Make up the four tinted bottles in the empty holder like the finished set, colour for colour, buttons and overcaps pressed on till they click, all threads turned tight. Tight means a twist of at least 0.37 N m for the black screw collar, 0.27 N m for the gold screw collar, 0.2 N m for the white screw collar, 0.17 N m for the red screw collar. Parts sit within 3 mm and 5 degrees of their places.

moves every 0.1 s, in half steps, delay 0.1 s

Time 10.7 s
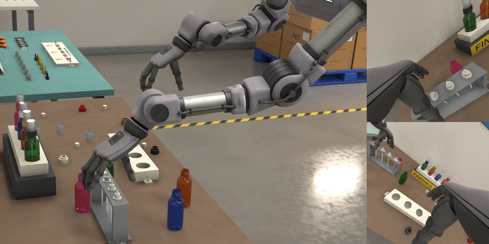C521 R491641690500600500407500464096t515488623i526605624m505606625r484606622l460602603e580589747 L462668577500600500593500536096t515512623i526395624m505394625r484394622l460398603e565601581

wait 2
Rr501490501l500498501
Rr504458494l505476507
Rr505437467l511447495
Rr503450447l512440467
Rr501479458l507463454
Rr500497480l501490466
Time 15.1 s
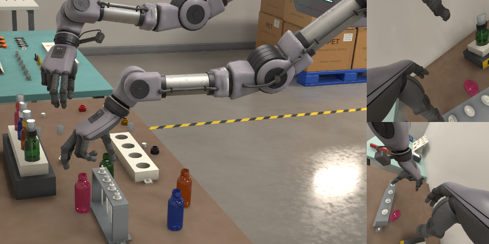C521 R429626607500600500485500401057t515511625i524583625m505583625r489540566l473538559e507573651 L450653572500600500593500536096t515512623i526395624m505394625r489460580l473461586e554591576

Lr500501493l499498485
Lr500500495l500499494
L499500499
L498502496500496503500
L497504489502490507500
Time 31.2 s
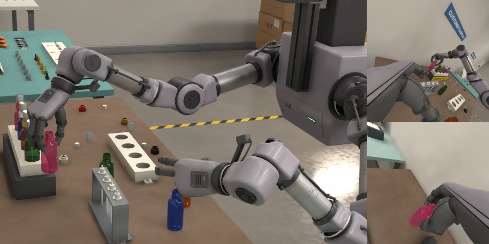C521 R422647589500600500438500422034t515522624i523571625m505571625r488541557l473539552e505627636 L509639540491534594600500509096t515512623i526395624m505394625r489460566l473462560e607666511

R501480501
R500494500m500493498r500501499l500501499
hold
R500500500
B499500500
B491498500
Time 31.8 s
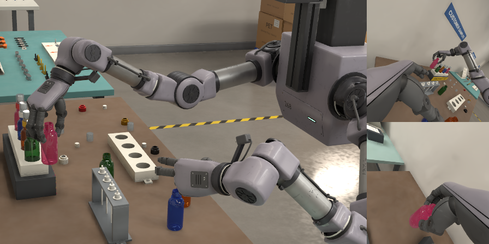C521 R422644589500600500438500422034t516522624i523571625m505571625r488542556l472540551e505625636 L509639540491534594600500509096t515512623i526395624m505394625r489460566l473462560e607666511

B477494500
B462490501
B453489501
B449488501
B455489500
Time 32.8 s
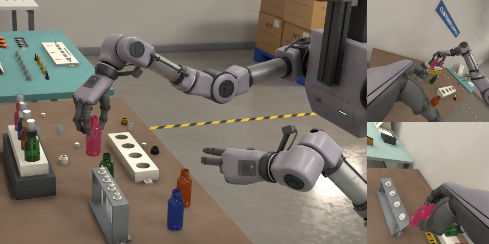C521 R447645606500600500438500422034t516522624i523571625m505571625r488542556l472540551e530625653 L534639558491534594600500510096t515512623i526395624m505394625r489460566l473462560e632666529

hold
hold
Rt500514497r500501500l500501500
hold
hold
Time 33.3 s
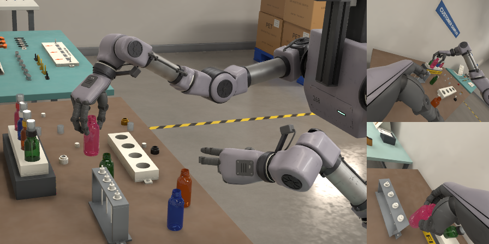C521 R446644606500600500438500421034t516522624i523571625m505571625r488543556l472540551e529625652 L533639557491534594600500510096t515512623i526395624m505394625r489460566l473462560e631666528

R503500517
R504500537497500500500
R507502566496500502500
R509506590496500502500
R512508601494500500500
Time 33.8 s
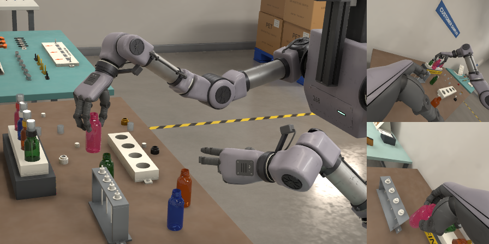C521 R447644613499600498438498422034t515522624i523571625m505571625r488543556l472541551e529633656 L533639557491534594600500510096t515512623i526395624m505394625r489460566l473462560e632666528

R513510607494500500500
R513512610494500500500
R514516608494500500500
R514520611494500500500
R511522611494498500500
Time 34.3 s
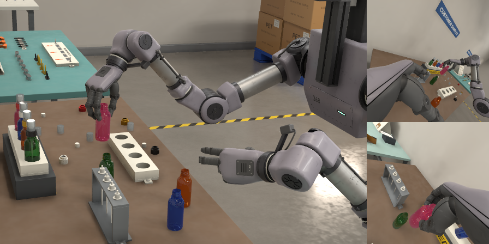C521 R451648642498600493438493422034t515522624i523571625m505571625r488543556l472541551e527650675 L533639557491534594600500510096t515512623i526395624m505394625r489460566l473462560e632666528

R511522606494498500500
R511526609493500502500
R513530607493500502500
R514532608494500500500
R512534604494500500500
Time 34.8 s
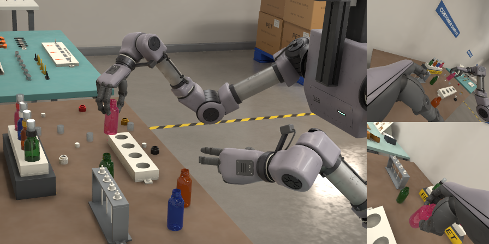C521 R454654671496599487439487422034t515522624i523571625m505571625r488543556l472541551e531660708 L533639557491534594600500510096t515512623i526395624m505394625r489460566l473462560e632666528

R511536603493500502500
R511538603493500502500
R512538599493500502500
R510538589494500500500t502514497
R509534576494500500500
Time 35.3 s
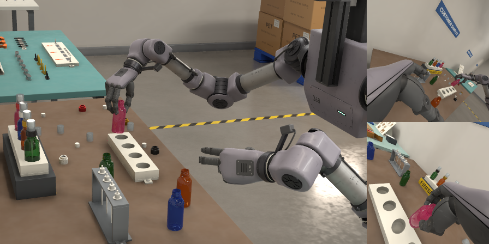C521 R457664699495598482439482423034t515522624i523571625m505571625r488543556l472541551e543658743 L533639557491534594600500510096t515512623i526395624m505394625r489460566l473462560e632666528

R506526558
R504516537
R501508517
R500504506
hold
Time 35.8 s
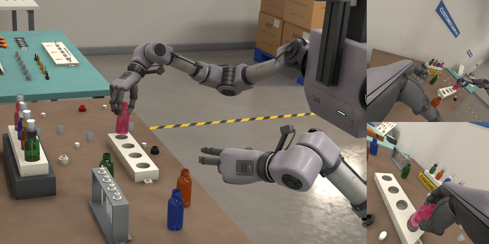C521 R458670713495598479439480423034t516522624i523571625m505571625r488543556l472541551e551651756 L533639557491534594600500510096t515512623i526395624m505394625r489460566l473462560e632666528

hold
hold
R500508500499500501500
R499516501
R500520503
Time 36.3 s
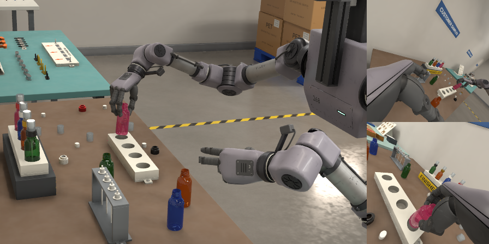C521 R458672713494598479439480423034t516522624i523571625m505571625r488543556l472541551e551651756 L533639557491534594600500510096t515512623i526395624m505394625r489460566l473462560e632666528

R500516503
R503510506
R503504508
R500502500508500497500
R495504487518500492500
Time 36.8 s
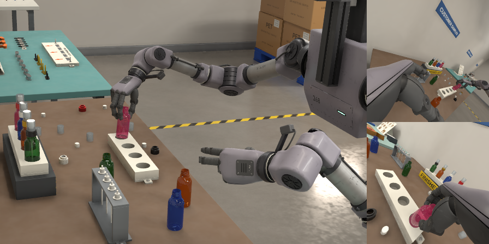C521 R459675714494598479439480423034t516522624i523571625m505571625r488543556l472541551e552652757 L533639557491534594600500510096t515512623i526395624m505394625r489460566l473462560e632666528

R492506479524500489500
R491510481524502489500
R494516486515502492500
R497520492508500497500
R500518497
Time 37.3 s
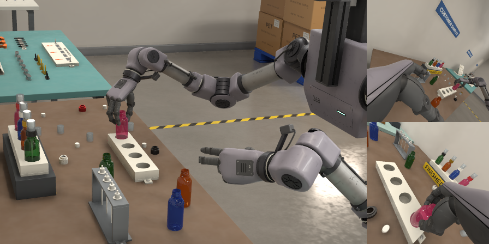C521 R457678711502600496437498422034t516522624i523571625m505571625r488543556l472541551e544659743 L533639557491534594600500510096t515512623i526395624m505394625r489460566l473462560e632666529

R500514500
R500508500
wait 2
Rt500507499i500496499m500497499
Rt500501500i500499500m500499500
Rt500499500i500501500m500501500
Ri500501500
Rt500499500i500501500m500501500
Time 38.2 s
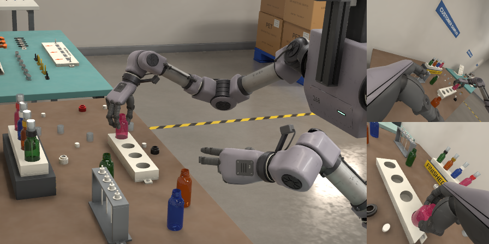C521 R457680710502600497438499422038t516520624i523572626m505573625r488543556l472541551e545660741 L533639557491534594600500510096t515512623i526395624m505394625r489460566l473462560e632666528

Ri500501500m500501500
Rt500495500i501506500m500505500
Rt500492500i501509500m500508500r500498504l500498504
Rt500492500i501509500m500509500r500499505l500499504
Rr500499505l500499504
Ri500502500r500499505l500499504
Rr500499505l500499504
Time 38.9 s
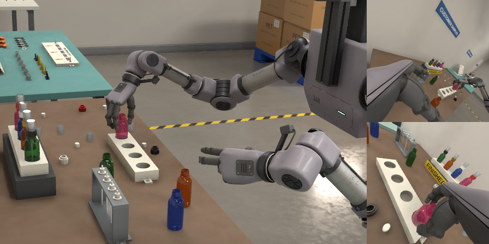C521 R457680710502600497438499422056t516511624i524583626m505582625r488542560l473539555e545660741 L533639557491534594600500510096t515512623i526395624m505394625r489460566l473462560e632666528

Rr500499504l500499503
hold
hold
hold
R500494500
R500484500
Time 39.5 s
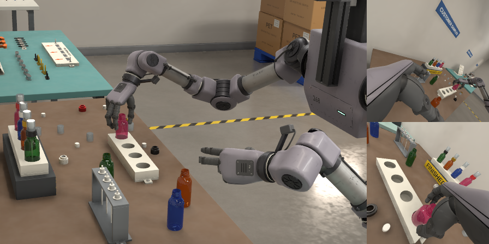C521 R457680710502600497438499422057t515510624i524583626m505583625r489540566l473538559e545660741 L533639557491534594600500510096t515512623i526395624m505394625r489460566l473462560e632666528

R499468499
R500450497
R499442483t500504500i500497500m500496500
R499444463500498500500t500507500i499493500m500493500
R499454436500496500500t499510500i499490500m500490500
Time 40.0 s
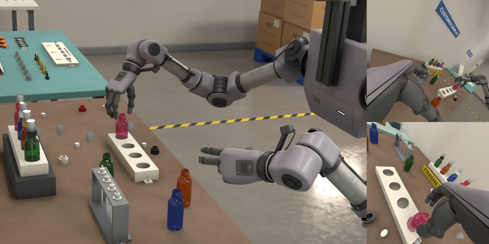C521 R457668708502600497438499422054t516512624i524581626m505581625r489540566l473538559e541657740 L533639557491534594600500510096t515512623i526395624m505394625r489460566l473462560e632666528

R497468412501496499500t500511500i499490500m500490500
R496478395500496500500t500503500i500498500m500498500
R496486390501494501500t500499500i500499500m500499500
R497494394t500501500i500498500m500498500
R496498390500496500500t500501500i500498500m500499500
